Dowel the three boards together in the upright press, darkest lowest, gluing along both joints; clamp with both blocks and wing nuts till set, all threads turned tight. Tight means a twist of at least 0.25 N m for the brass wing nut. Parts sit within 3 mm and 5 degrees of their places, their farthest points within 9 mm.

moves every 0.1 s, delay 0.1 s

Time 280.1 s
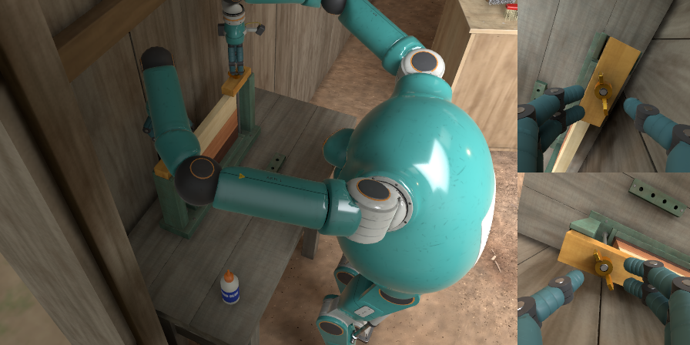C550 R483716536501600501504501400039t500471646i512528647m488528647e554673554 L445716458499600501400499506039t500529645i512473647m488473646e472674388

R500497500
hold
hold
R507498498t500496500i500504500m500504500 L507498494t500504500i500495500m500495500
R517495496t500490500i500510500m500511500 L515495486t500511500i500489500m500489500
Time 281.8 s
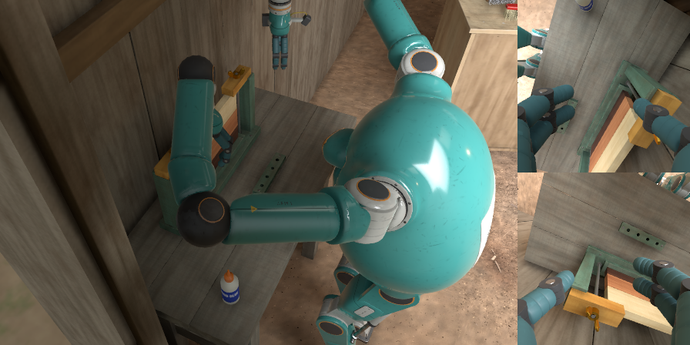C550 R514707531501600501504501400059t500461646i512537647m488538647e576667564 L469706435499600501400499506060t500539645i512462647m488462646e477668362

hold
hold
hold
hold
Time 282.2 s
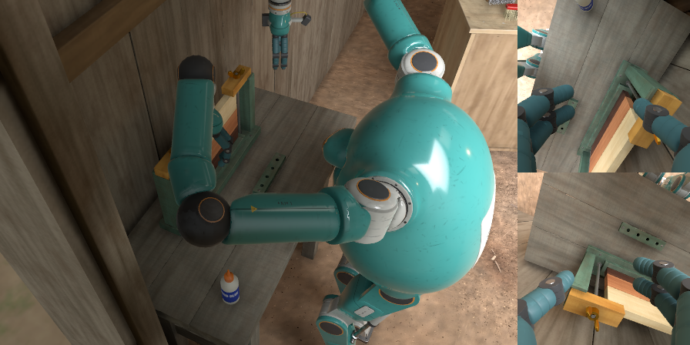C550 R514707531501600501504501400059t500461646i512537647m488538647e576667564 L469706435499600501400499506060t500539645i512462647m488462646e477668362

hold
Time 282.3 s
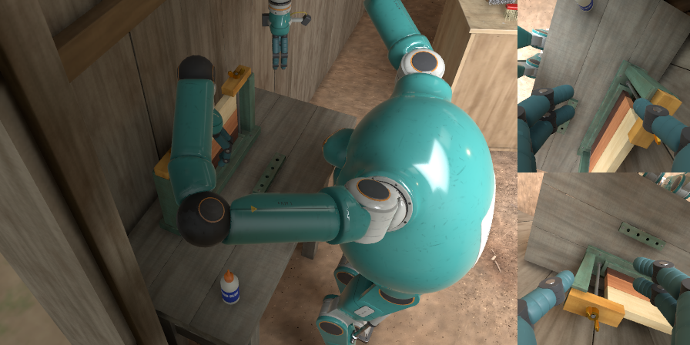C550 R514707531501600501504501400059t500461646i512537647m488538647e576667564 L469706435499600501400499506060t500539645i512462647m488462646e477668362

hold
hold
hold
hold
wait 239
done
